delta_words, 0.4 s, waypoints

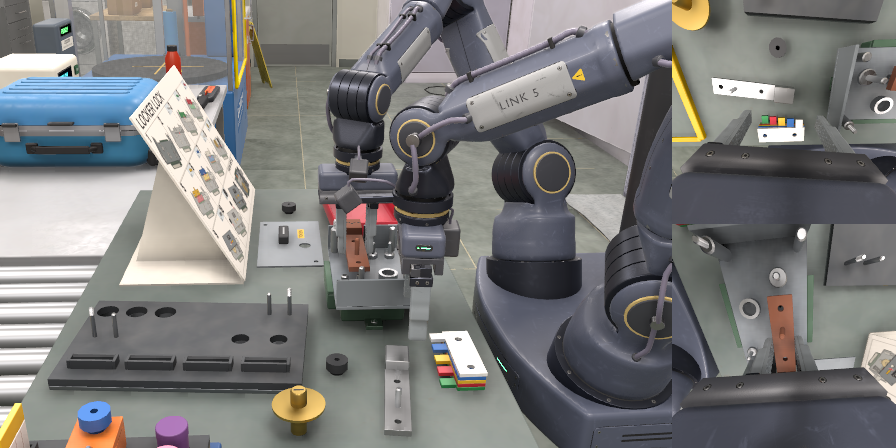R 36 427 943, 0 100 0, -100 0 -7, 30. L 104 420 741, 0 100 0, 4 0 100, 92. Base. Camera 505, 1 39 92, 100 -2 0

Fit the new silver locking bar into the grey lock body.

R right 2 up 60 away 30 tipaway 0 close 30 L left 18 down 22 cw 2 close 35 B500500500
